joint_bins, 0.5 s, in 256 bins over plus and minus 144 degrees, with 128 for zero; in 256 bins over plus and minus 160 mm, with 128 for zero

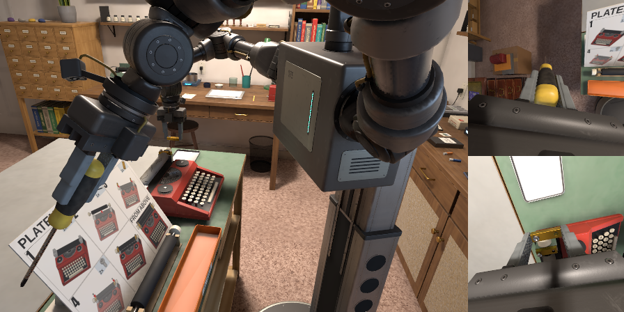R joints 110 71 -128 97 -70 5 45, 432 -554 959, 0 1 -100, -94 34 0, 51. L joints 141 38 -125 119 -71 -1 126, 564 321 1246, 56 15 -82, -48 -74 -47, 29. Torso joints 805. Base. Camera 437 704 1472, -19 -88 -44, -98 20 2

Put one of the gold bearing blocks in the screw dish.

112 130 132 118 139 127 118 96 128 128 128 128 128 128 128 0 128 128 128 128
